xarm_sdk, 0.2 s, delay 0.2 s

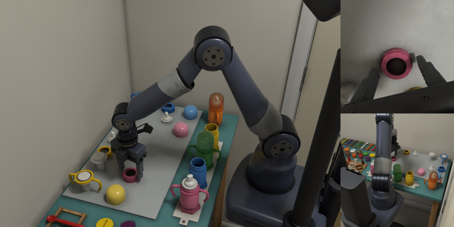R 488 190 40, 0 0 -100, -99 12 0, 69. Base. Camera -20 899 883, 37 -73 -58, -90 -44 -1
arm.set_servo_cartesian([488.4, 189.8, 40.2, 179.8, 0.1, -97.1])
arm.set_gripper_position(530)
base.move(0.0, 0.0, 0.0)

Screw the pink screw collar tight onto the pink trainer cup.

arm.set_servo_cartesian([489.0, 189.5, 24.6, 179.8, 0.1, -97.1])
base.move(0.0, 0.2, 0.0)
